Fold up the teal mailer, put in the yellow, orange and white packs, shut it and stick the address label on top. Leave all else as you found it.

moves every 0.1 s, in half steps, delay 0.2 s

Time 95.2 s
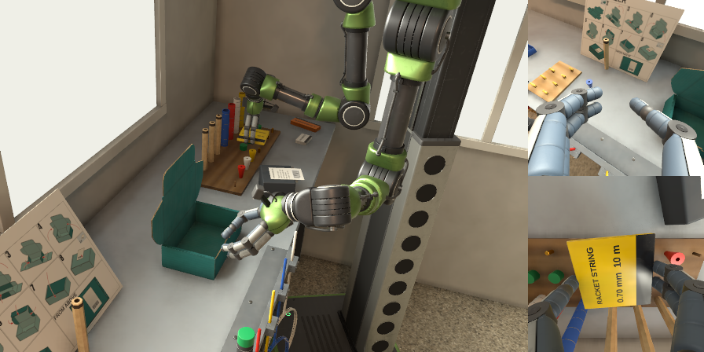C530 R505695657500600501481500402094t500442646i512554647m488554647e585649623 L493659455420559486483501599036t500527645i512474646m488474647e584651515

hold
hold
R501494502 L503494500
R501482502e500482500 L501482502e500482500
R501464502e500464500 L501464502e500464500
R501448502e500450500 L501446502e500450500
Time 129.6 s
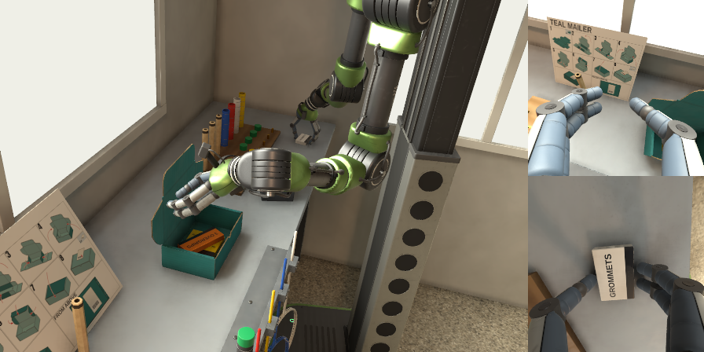C530 R560722717500600500591500458050t500467645i512534647m488533647e576632630 L466642463419559504505501600036t500527645i512474646m488474647e568633503

Rt500502500i500494500m500498500
R502498499i500499500
R502490499t500505499i500497499m500496499
R499478498502494499500t500508498i500495498m500494498
R488464494508470488500t500510497i500493498m500492498
R476456486517440473500t500509498
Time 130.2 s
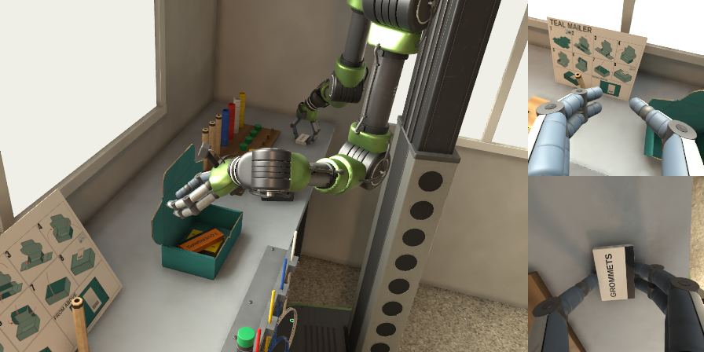C530 R560722716500600500591500459045t500469646i512531647m488531647e576632629 L466642463419559504505501600036t500527645i512474646m488474647e568633503

R464454477521418465500t500509498i500493499
R456456471520410461500
R449460469517406463500
R447464463514406466500
R446468458512404470500
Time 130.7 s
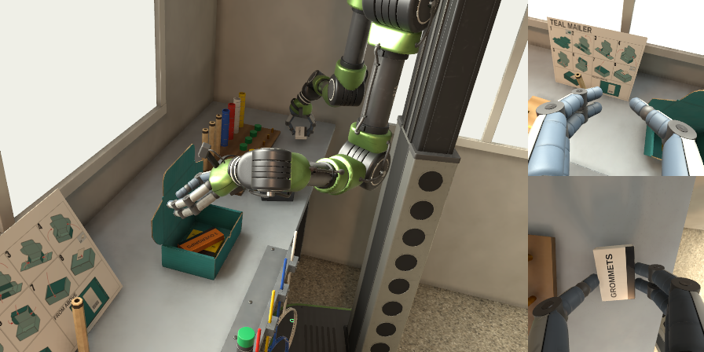C530 R553713713517597517598482505043t500470645i512531646m488531646e575633622 L466642463419559504505501600036t500527645i512474646m488474647e568633503

R445472454510402474500
R447474450508400478500
R446476446506400482500
R448476444504398486500
R448478441503398490500
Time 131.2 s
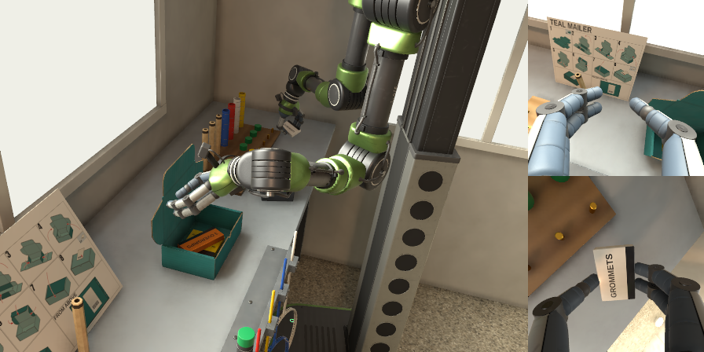C530 R541706704516590539565460565043t500470645i512531647m488531646e577633615 L466642463419559504505501600036t500527645i512474646m488474647e568633503

R449480439502398493500
R450484435502398496500
R452484433502398499500
R452486431501398502500
R454486429502398503500
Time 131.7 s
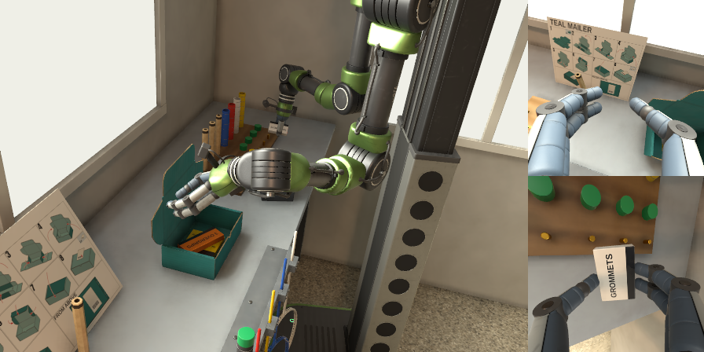C530 R529702691489589544499455589043t500470645i512531647m488531646e580633609 L466642463419559504505501600036t500527645i512474646m488474647e568633503

R454488427501396504500
R454488427502396506500
R455490424503396508500
R455492421506398508500
R455494418506398508500
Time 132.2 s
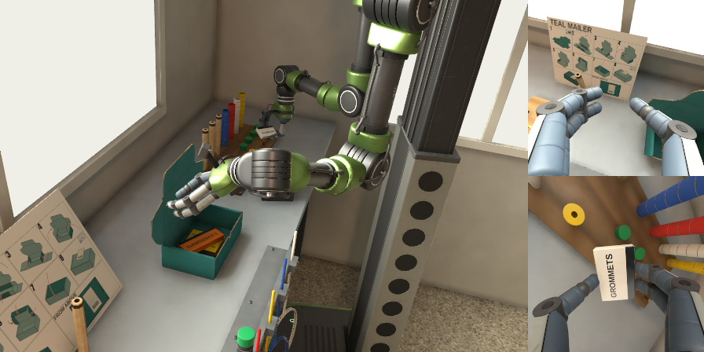C530 R519699677461588528443453568043t500470645i512531647m488531646e584633606 L466642463419559504505501600036t500527645i512474646m488474647e568633503

R458494416508398507500
R458494416511398507500
R459494413512398506500
R459496410515398506500
R461496409517398505500
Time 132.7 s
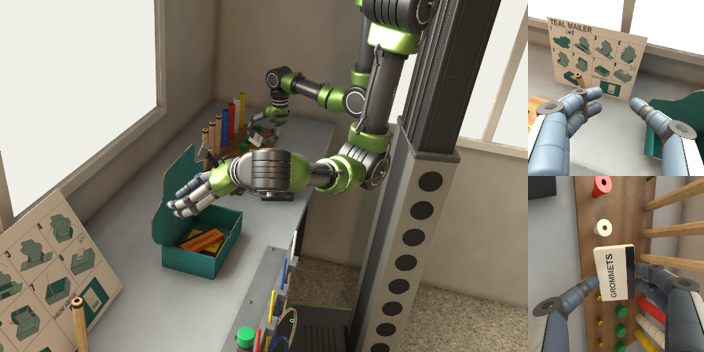C530 R508698656447585492415447501043t500470645i512531647m488531646e588632606 L466642463419559504505501600036t500527645i512474646m488474647e568633503

R461496406521398504500
R461496406524400501500
R462496405527402499500
R464498403532402498500
R467498401535404495500
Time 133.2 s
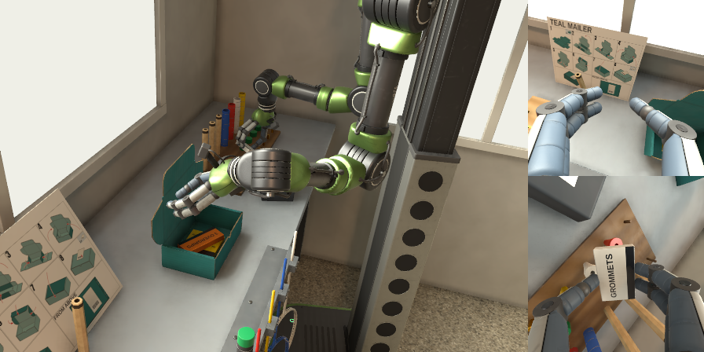C530 R499697636462587469441451435043t500470645i512531647m488531646e590632610 L466642463419559504505501600036t500527645i512474646m488474647e568633503

R470498401539406494500
R471498403541408493500
R475498407544410491500
R479500412546414487500
R485500430541428488500
